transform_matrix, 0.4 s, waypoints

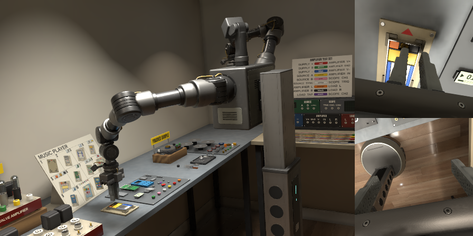R 305 -465 436, 0 0 -100, 0 -100 0, 110. L 469 508 43, 0 0 -100, 4 -100 0, 18. Base. Camera -643 1603 623, 55 -82 -16, -83 -55 -9
right matrix: 1.000 0.000 0.000 0.305 0.000 -1.000 0.000 -0.465 0.000 0.000 -1.000 0.436; gripper: 0.110
left matrix: 0.999 0.035 0.000 0.469 0.035 -0.999 -0.003 0.508 0.000 0.003 -1.000 0.043; gripper: 0.018
base: 0.000 0.000 0.000

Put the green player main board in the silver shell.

left matrix: 0.999 0.052 -0.001 0.470 0.052 -0.999 -0.003 0.508 -0.002 0.003 -1.000 0.051
